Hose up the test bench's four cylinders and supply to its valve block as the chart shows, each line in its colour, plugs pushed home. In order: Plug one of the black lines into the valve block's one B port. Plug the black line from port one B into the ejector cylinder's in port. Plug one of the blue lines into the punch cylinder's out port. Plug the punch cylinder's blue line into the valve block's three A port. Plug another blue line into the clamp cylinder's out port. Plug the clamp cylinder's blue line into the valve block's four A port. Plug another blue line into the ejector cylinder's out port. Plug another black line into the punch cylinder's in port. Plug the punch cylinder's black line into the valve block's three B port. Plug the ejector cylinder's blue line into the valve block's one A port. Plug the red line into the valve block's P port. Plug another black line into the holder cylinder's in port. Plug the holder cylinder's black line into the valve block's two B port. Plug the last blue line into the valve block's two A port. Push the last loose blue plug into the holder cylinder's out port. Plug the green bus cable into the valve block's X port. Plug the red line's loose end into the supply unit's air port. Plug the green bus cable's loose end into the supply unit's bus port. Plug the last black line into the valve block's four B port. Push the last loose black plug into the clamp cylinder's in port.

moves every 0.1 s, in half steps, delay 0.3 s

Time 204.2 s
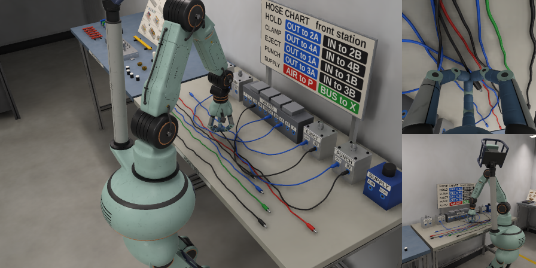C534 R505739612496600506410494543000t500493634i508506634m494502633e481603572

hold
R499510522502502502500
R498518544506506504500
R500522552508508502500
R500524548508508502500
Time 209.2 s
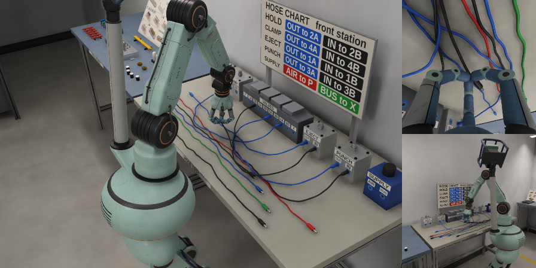C534 R507739627495599513416489553001t500493633i510507633m494503634e483606577

R526482493498536500500
R526484493500538500500
R528486491500538500500
R528488491500536500500
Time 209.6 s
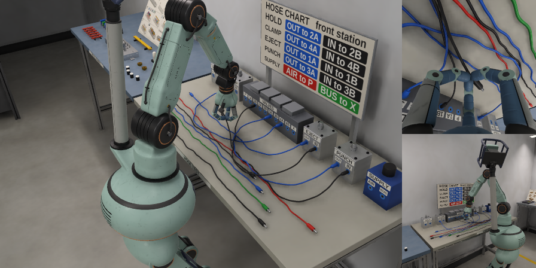C534 R513734625498599514432489573000t500494633i510506633m494503634e482604573

R526492493500536500500
R526494493498536500500
R526494493498536500500
R526496493500538500500
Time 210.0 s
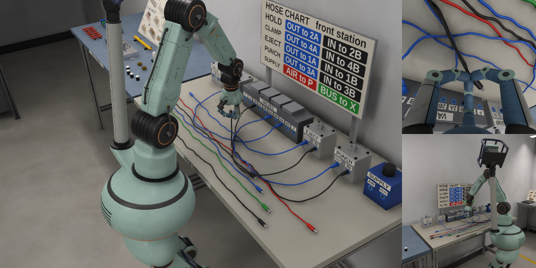C534 R519731624502599514456488589000t500494633i510506633m494502634e482603571

R526500491500538500500
R526502491500536500500
R526504491500536500500
R526506491500536500500
